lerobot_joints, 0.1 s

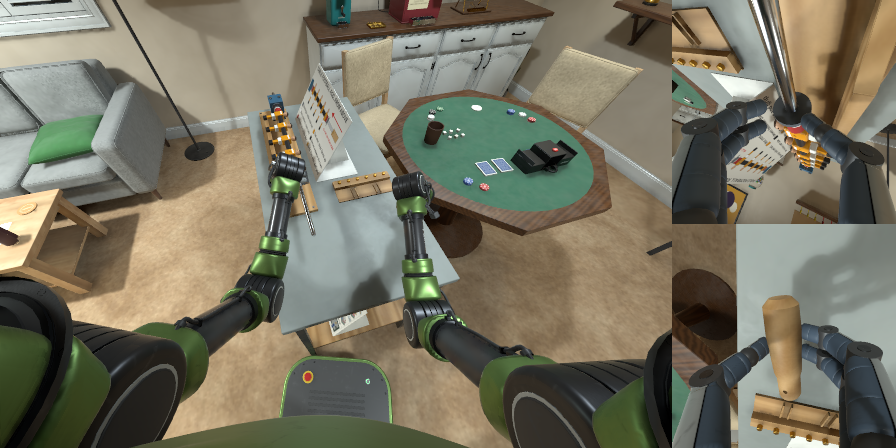R joints -7 21 95 -38 -87 -127, 636 -235 850, 10 -6 -99, -59 80 -11, 25, tips 0 -20 145, 12 23 146, -12 22 147. L joints -6 26 91 -31 -89 -68, 739 191 898, 64 -19 -75, -6 95 -30, 34, tips 0 26 146, 12 -25 146, -12 -25 147. Torso joints 548. Base. Camera 106 5 1543, 57 4 -82, 6 -100 0
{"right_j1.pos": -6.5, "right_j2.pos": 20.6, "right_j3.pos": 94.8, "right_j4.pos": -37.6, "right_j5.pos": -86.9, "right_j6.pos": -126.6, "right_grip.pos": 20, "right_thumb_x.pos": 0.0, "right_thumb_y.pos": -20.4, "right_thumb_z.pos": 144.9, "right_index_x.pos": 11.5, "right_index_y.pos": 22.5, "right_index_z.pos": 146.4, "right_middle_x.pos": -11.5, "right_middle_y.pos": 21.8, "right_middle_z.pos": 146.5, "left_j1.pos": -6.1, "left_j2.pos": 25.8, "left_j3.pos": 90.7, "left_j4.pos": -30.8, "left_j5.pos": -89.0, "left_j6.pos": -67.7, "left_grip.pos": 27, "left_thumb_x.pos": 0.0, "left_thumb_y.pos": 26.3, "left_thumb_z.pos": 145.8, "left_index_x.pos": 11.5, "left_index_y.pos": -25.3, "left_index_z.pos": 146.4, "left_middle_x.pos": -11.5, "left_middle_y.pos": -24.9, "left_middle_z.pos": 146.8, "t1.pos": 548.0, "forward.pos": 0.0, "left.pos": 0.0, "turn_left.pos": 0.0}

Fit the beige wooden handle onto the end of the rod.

{"right_j1.pos": -9.5, "right_j2.pos": 12.2, "right_j3.pos": 106.4, "right_j4.pos": -35.7, "right_j5.pos": -83.2, "right_j6.pos": -133.2, "right_grip.pos": 8, "right_thumb_x.pos": 0.0, "right_thumb_y.pos": -5.5, "right_thumb_z.pos": 139.4, "right_index_x.pos": 11.5, "right_index_y.pos": 10.1, "right_index_z.pos": 142.2, "right_middle_x.pos": -11.5, "right_middle_y.pos": 9.3, "right_middle_z.pos": 142.3, "left_j1.pos": -8.8, "left_j2.pos": 32.8, "left_j3.pos": 85.2, "left_j4.pos": -33.7, "left_j5.pos": -97.1, "left_j6.pos": -79.0, "left_grip.pos": 27, "left_thumb_x.pos": 0.0, "left_thumb_y.pos": 26.5, "left_thumb_z.pos": 145.8, "left_index_x.pos": 11.5, "left_index_y.pos": -25.4, "left_index_z.pos": 146.3, "left_middle_x.pos": -11.5, "left_middle_y.pos": -25.0, "left_middle_z.pos": 146.7, "t1.pos": 548.0, "forward.pos": 0.0, "left.pos": -0.1, "turn_left.pos": 0.0}
